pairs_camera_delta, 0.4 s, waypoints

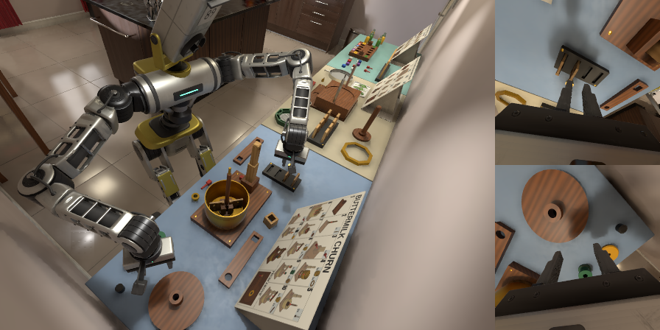R -249 281 652, -12 66 74, -95 16 -28, 58. L 158 -3 920, 3 43 90, -94 -29 18, 20. Base. Camera 1581, 12 -66 -74

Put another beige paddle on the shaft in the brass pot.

R: position x=+0 y=+0 z=+0 | L: position x=+7 y=+23 z=+45 rotation rx=+3.3 ry=+9.2 rz=+11.4 | base forward=+0 left=+0 turn_left=+0.0
